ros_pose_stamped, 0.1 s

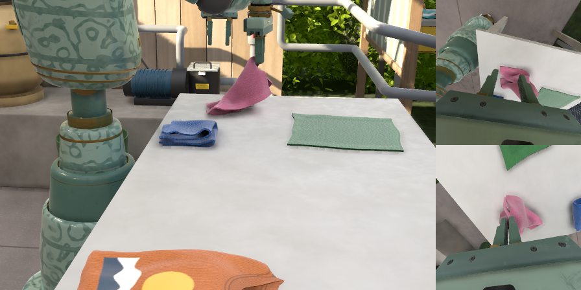R 487 11 952, 1 0 -100, -43 -90 -1, 5. L 389 190 975, -6 -26 -96, 98 -22 0, 43. Base. Camera 189 -1631 1269, 10 94 -33, 99 -11 0
right_pose: {position: {x: 0.4874, y: 0.0114, z: 0.9523}, orientation: {x: -0.976, y: 0.220, z: -0.006, w: 0.001}}
right_gripper: {position: 0.0051}
left_pose: {position: {x: 0.3886, y: 0.1902, z: 0.9752}, orientation: {x: 0.773, y: 0.619, z: -0.106, w: 0.084}}
left_gripper: {position: 0.0431}
base: {forward: 0.0000, left: 0.0000, turn_left: 0.000}

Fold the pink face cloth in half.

right_pose: {position: {x: 0.5051, y: 0.0088, z: 0.9278}, orientation: {x: -0.976, y: 0.215, z: -0.028, w: 0.000}}
right_gripper: {position: 0.0000}
left_pose: {position: {x: 0.3821, y: 0.1910, z: 0.9747}, orientation: {x: 0.773, y: 0.620, z: -0.104, w: 0.082}}
